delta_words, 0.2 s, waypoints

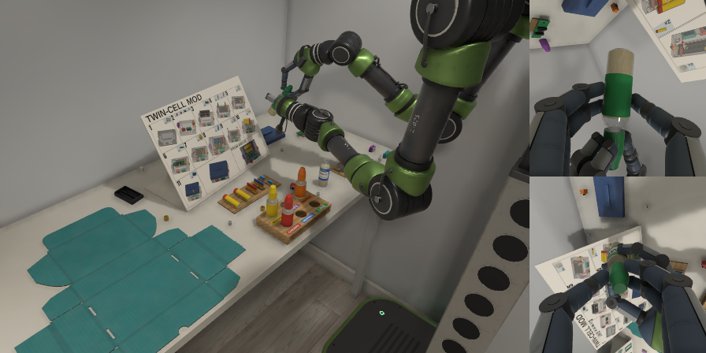R 89 460 1167, -46 87 20, 64 48 -61, 16, tips 0 -17 145, 12 15 147, -12 16 147. L 65 506 1175, -18 24 95, -89 -46 -5, 24, tips 0 21 145, 12 -21 146, -12 -20 146. Base. Camera 1545, 2 57 82, 100 -3 0

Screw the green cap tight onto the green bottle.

R right 1 away 1 tipnear 15 cw 29 tipleft 7 close 16t500513494i500490495m500489495 L up 1 tipaway 9 ccw 16 tipright 4 close 15t500481493i500516494m500516494
